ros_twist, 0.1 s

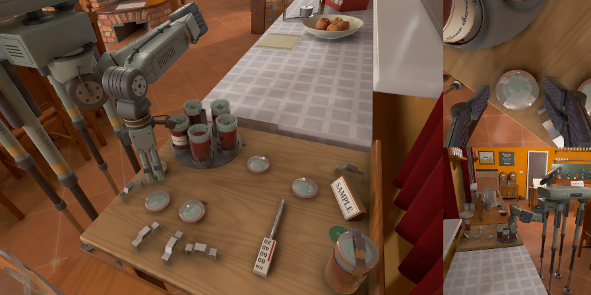R 491 -95 22, 0 0 -100, 66 -76 0, 76. Base. Camera 888 -457 504, -34 67 -66, 91 40 -7

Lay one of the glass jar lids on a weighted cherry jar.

twist: {linear: {x: -0.001, y: 0.000, z: -0.004}, angular: {x: 0.00, y: 0.00, z: 0.00}}
gripper: {position: 0.054}
cmd_vel: {linear: {x: 0.000, y: 0.000}, angular: {z: 0.00}}
